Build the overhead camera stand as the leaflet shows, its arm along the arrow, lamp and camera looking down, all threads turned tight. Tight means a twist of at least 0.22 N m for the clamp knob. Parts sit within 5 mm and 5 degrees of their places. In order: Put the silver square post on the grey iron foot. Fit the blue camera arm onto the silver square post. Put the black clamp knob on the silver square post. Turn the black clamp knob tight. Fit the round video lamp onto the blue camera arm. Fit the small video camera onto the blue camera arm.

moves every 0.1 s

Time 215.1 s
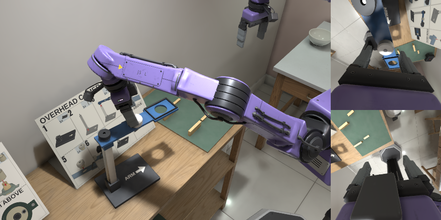C544 R581665510500600500583500555094e660614483 L474678426525597506479500598079e537629389

L488489508496474513500
L491496505497481509500
hold
hold
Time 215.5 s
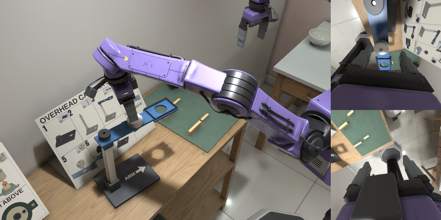C544 R581665510500600500583500555094e660614483 L472677428514599506459500591078e540625390

hold
hold
hold
hold
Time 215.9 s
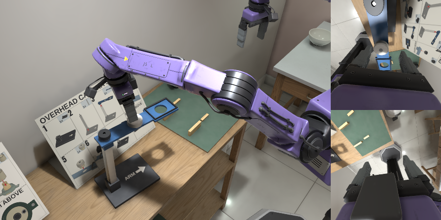C544 R581665510500600500583500555094e660614483 L472677428514599507459500591078e540625390

hold
hold
B500500493
B500500482
R501500501 L501500502 B500500467
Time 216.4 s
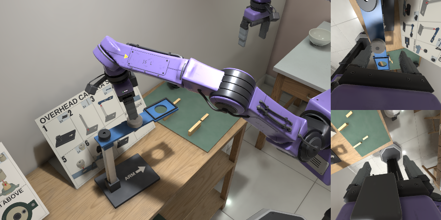C544 R583665512500600500585500552094e662614483 L472677433515599506462500593078e540625392

B500500454
L502499504 B500500442
R502500502 B500500433
R502500501 L501499502 B500500426
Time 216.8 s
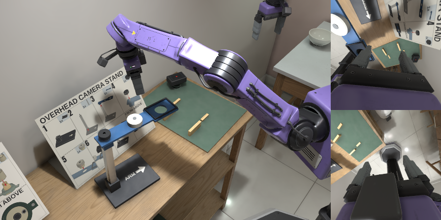C544 R601665523500600500593500537094e672614482 L478677464515599504478500598078e538625410

B500500422
B500500419
B500500419
B500500422
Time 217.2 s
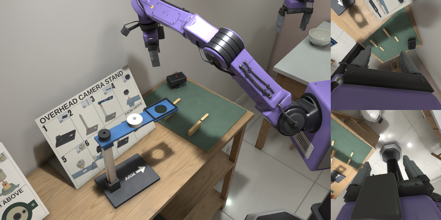C544 R628665532500600500599500516094e688614476 L495677503516599500501500600078e541625437

B500500427
B500500435
B500500444
B500500456
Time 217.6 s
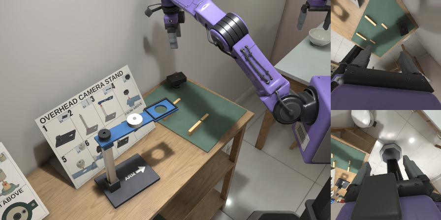C544 R650665535500600500600500498094e699614469 L513677530515599497519500598078e547625458

L499500498 B500500469
R498500499 B500500483
L497500497
hold
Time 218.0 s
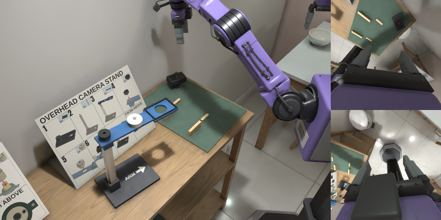C544 R655665535500600500600500493094e702614466 L518677536515599496523500597078e550625465

hold
L500500500
hold
hold
